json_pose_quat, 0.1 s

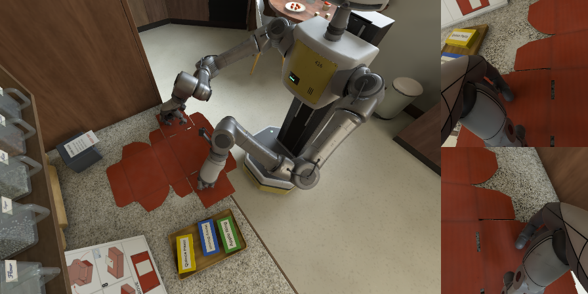R 705 -191 913, -7 17 -98, 77 -62 -16, 24, tips 15 23 122, 17 78 123, 7 47 81, -11 44 71. L 716 118 913, -11 -15 -98, -86 -48 17, 24, tips 15 -22 122, 17 -79 123, 6 -47 80, -11 -43 71. Base. Camera 845 403 1647, -29 -44 -85, -83 55 0
{"right": {"position": [0.705, -0.191, 0.913], "rotation": [0.093, -0.899, -0.427, -0.004], "gripper": 0.024, "thumb": [0.015, 0.023, 0.122], "index": [0.017, 0.078, 0.123], "middle": [0.007, 0.047, 0.081], "ring": [-0.011, 0.044, 0.071]}, "left": {"position": [0.716, 0.118, 0.913], "rotation": [0.093, 0.861, -0.499, -0.007], "gripper": 0.024, "thumb": [0.015, -0.022, 0.122], "index": [0.017, -0.079, 0.123], "middle": [0.006, -0.047, 0.080], "ring": [-0.011, -0.043, 0.071]}, "base": [0.000, 0.000, 0.000]}

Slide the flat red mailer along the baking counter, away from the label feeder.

{"right": {"position": [0.689, -0.187, 0.905], "rotation": [0.102, -0.899, -0.427, 0.009], "gripper": 0.026, "index": [0.015, 0.083, 0.127]}, "left": {"position": [0.713, 0.122, 0.905], "rotation": [0.098, 0.862, -0.498, -0.016], "gripper": 0.028, "thumb": [0.016, -0.023, 0.122], "index": [0.015, -0.087, 0.127], "ring": [-0.011, -0.044, 0.071]}}
